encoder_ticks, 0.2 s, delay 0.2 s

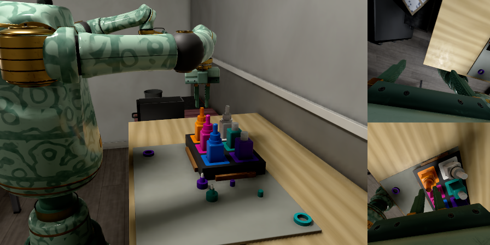R joints 94 -4 -88 67 124 -112 31, 490 69 176, 0 0 -100, 97 -24 0, 21. L joints 125 87 -106 112 141 -126 70, 367 458 253, 1 0 -100, 0 -100 0, 110. Torso joints 367. Base. Camera 196 -868 449, 22 92 -33, 97 -24 -2
3115,2006,1050,2807,3455,778,2397,21,3466,3039,842,3320,3649,613,2841,110,367,0,0,2048

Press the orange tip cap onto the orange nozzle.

3103,2006,1048,2805,3440,787,2390,21,3466,3039,842,3321,3649,614,2841,110,367,0,0,2048
